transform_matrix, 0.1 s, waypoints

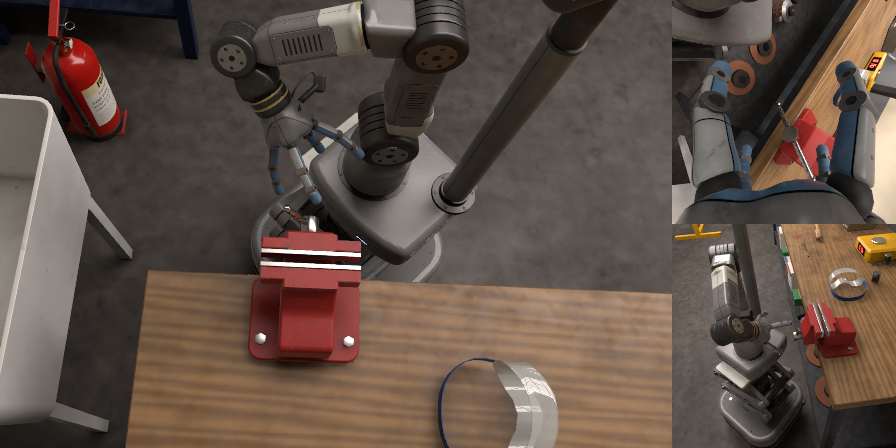R 195 -6 969, -6 73 -68, 64 56 53, 126, tips 0 -73 123, 72 0 123, 0 72 123, -72 0 123. Camera 529 250 1854, -31 -18 -93, -72 69 10
matrix: -0.765 0.641 -0.062 0.195 0.406 0.555 0.726 -0.006 0.500 0.530 -0.685 0.969; gripper: 0.126; thumb: 0.000 -0.073 0.123; index: 0.072 0.000 0.123; middle: 0.000 0.072 0.123; ring: -0.072 0.000 0.123

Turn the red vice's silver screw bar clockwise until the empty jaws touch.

matrix: -0.738 0.673 -0.049 0.211 0.409 0.504 0.761 0.011 0.536 0.542 -0.647 0.964
